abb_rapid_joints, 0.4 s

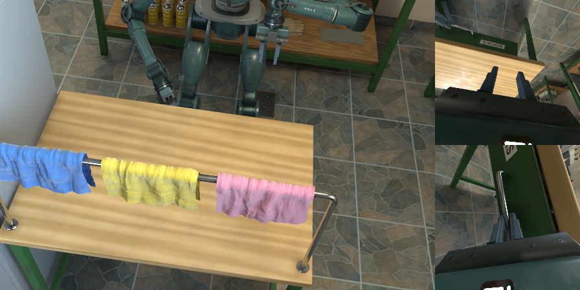R joints 2 34 -31 99 -126 22 -96, 474 -133 696, 67 58 -46, 56 0 83, 12. L joints 89 51 -75 135 75 -97 80, 391 168 982, 42 0 -91, 1 100 0, 40. Torso joints 334. Base. Camera 1756 58 2210, -61 -2 -79, -11 99 7
T_ROB_R: MoveAbsJ [1.9,34.2,-31.0,98.8,-125.7,22.0,-95.6], vmax, fine, tool0;
T_ROB_R: g_MoveTo 11.7;
T_ROB_L: MoveAbsJ [89.1,51.4,-74.7,135.2,75.3,-97.4,80.4], vmax, fine, tool0;
T_ROB_L: g_MoveTo 40.5;
Set_torso [334.3];
Set_base [0.0,0.0,0.0];

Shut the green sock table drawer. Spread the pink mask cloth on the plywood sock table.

T_ROB_R: MoveAbsJ [4.5,33.4,-32.0,96.0,-124.6,21.8,-96.5], vmax, fine, tool0;
T_ROB_R: g_MoveTo 0.2;
T_ROB_L: MoveAbsJ [89.1,51.3,-74.8,134.9,75.3,-97.3,80.2], vmax, fine, tool0;
Set_base [-0.1,0.0,0.0];
